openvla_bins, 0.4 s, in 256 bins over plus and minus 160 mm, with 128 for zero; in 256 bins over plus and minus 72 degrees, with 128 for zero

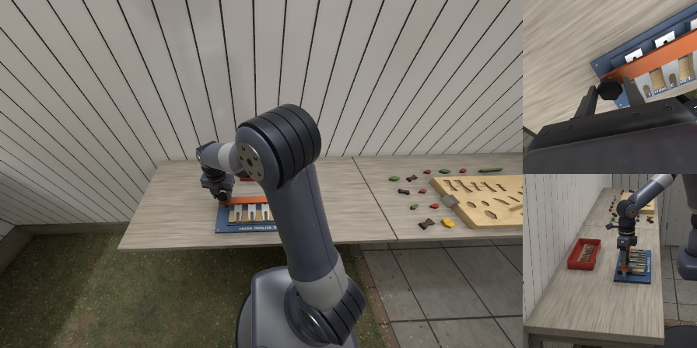R -156 89 700, 0 67 75, 99 12 -10, 48. Base. Camera 673, 0 -66 -75

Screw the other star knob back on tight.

128 128 128 128 68 60 112 128 128 128
